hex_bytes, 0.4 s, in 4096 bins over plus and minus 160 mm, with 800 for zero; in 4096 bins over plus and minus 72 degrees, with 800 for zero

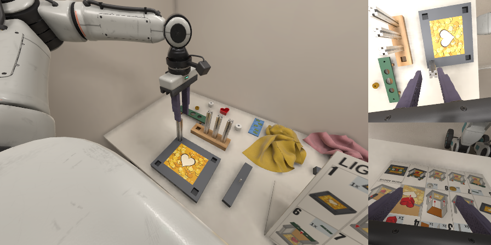R 463 272 -68, 0 100 0, -81 0 59, 128. L -9 310 353, 3 100 -1, -59 1 -81, 38. Base. Head 36 45. Camera 490, 0 71 71, 100 0 0

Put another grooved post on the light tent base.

800800800800800800000A2F4BF75A8027E67FEB4B800800800800800
